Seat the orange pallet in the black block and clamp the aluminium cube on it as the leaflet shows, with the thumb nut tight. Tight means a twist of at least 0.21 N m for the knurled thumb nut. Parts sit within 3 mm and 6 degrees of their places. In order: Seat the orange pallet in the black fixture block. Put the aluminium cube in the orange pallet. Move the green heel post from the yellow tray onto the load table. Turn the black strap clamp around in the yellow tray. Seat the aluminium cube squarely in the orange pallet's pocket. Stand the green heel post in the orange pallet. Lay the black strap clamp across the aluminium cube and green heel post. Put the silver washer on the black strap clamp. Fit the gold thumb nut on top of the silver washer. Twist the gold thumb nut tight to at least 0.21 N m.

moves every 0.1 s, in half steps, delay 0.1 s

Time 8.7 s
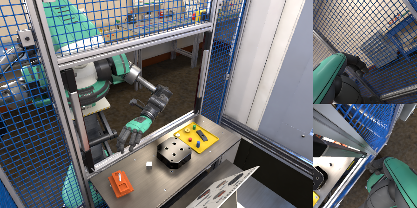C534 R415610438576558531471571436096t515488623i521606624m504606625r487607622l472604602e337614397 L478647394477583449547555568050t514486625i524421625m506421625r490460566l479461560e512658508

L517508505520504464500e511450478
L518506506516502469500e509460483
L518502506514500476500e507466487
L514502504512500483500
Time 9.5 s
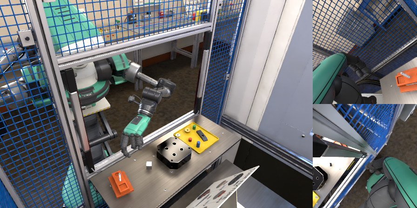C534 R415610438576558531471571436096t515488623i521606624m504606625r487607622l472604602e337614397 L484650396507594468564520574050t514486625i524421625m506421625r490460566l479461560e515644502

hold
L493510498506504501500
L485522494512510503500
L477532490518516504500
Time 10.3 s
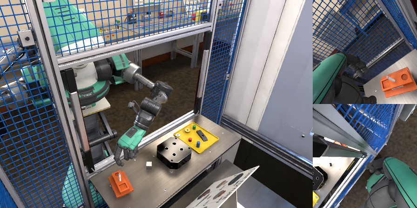C534 R415610438576558531471571436096t515488623i521606624m504606625r487607622l472604602e337614397 L478661394500599488574508566050t514486625i524421625m506421625r490460566l479461560e510644492

L470544488526522510500
L473542488523520510500
L474538490520518509500
L481528492516514508500
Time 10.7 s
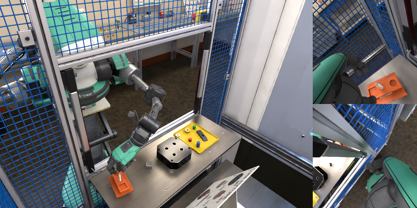C534 R415610438576558531471571436096t515488623i521606624m504606625r487607622l472604602e337614397 L471670392493600507583502555050t514486625i524421625m506421625r490460566l479461560e501643481

L488518494511508504500
L493508498
hold
L501500502500500500500
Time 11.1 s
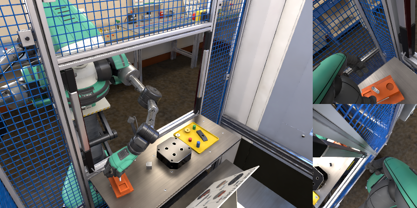C534 R415610438576558531471571436096t515488623i521606624m504606625r487607622l472604602e337614397 L469674391490599514586501551050t514486625i524421625m506421625r490460566l479461560e495642475

hold
hold
L501518502
L505538503
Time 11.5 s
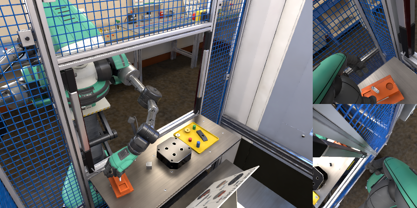C534 R415610438576558531471571436096t515488623i521606624m504606625r487607622l472604602e337614397 L469674391490599514586501551050t514486625i524421625m506421625r490460566l479461560e495642475

L505548503
L501548502
L498548501
L498548501e496514501
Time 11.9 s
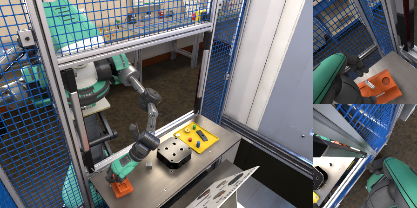C534 R415610438576558531471571436096t515488623i521606624m504606625r487607622l472604602e337614397 L470684392490599514586501551050t514486625i524421625m506421625r490460566l479461560e495646476

L499544498e496508501
L500536500
L500520500
L500506500
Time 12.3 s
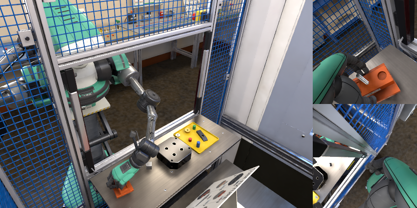C534 R415610438576558531471571436096t515488623i521606624m504606625r487607622l472604602e337614397 L470693392490598514586501551050t514486625i524421625m506421625r490460566l479461560e494649477

hold
Lm500499500
Lt501496500i500503500m500502500
Lt501494500i500505500m500504500
hold
Lt500495499i500505500m500504500
